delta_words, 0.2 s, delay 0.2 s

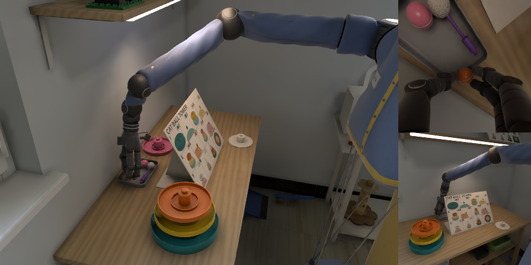R -260 774 1010, -8 96 -25, 54 -17 -82, 24, tips 0 -24 176, 15 23 178, -15 22 178. Camera 827, 1 50 87, 100 -2 0

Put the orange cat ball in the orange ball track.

R right 8 up 63 near 63 tipaway 2 cw 10 close 15t500506498i500494498m500495498
